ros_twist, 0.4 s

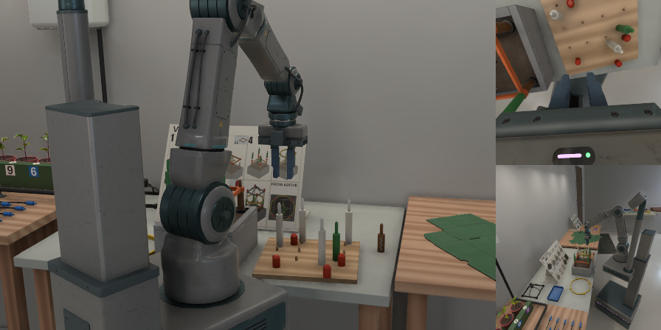R 443 128 981, 0 0 -100, 38 -92 -1, 24. Base. Camera -651 -845 1367, 69 69 -24, 70 -71 -3

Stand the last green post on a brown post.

twist: {linear: {x: 0.148, y: -0.158, z: -0.152}, angular: {x: 0.00, y: -0.01, z: -0.02}}
gripper: {position: 0.024}
cmd_vel: {linear: {x: 0.000, y: 0.000}, angular: {z: 0.000}}
